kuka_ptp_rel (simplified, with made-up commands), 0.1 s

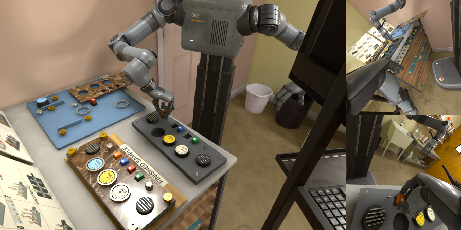R joints 39 46 -43 111 94 -84 -61, 449 -63 971, 1 0 -100, -51 86 0, 11, tips 17 30 123, 25 65 125, 6 50 123, -14 43 56. L joints -57 34 50 143 100 -89 -65, 201 401 1002, 0 0 -100, -50 87 0, 96, tips 17 13 122, 29 -106 123, 6 -107 125, -18 -107 121. Torso joints 738. Base. Camera 1136 294 1533, -73 -33 -60, -43 90 1

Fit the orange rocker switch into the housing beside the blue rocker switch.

R: PTP_REL {A1 1.79, A2 -2.42, A3 -1.47, A4 -2.42, A5 0.33, A6 -1.76, A7 -3.04}
R: GRIP(0.0)
